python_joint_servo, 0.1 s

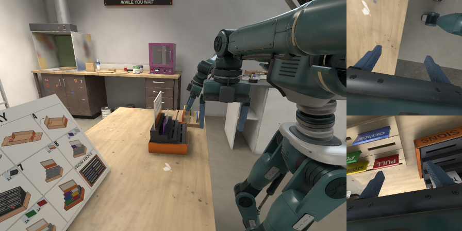R joints 88 54 -103 120 -117 71 70, 451 -206 123, 34 1 -94, -3 100 0, 93. L joints 105 60 -102 130 -83 86 -22, 341 217 206, -1 0 -100, -100 2 1, 94. Torso joints 456. Base. Camera 416 673 399, 12 -93 -36, -99 -14 2
right.servo_j([1.540, 0.949, -1.790, 2.101, -2.049, 1.236, 1.230])
right.gripper.move(0.093)
left.servo_j([1.837, 1.053, -1.782, 2.269, -1.450, 1.508, -0.390])
left.gripper.move(0.094)
torso.move(0.456)
base.move(0.000, 0.000, 0.000)

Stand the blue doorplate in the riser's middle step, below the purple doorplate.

right.servo_j([1.487, 1.126, -1.827, 2.211, -2.127, 1.188, 1.205])
left.servo_j([1.836, 1.053, -1.783, 2.269, -1.451, 1.508, -0.390])
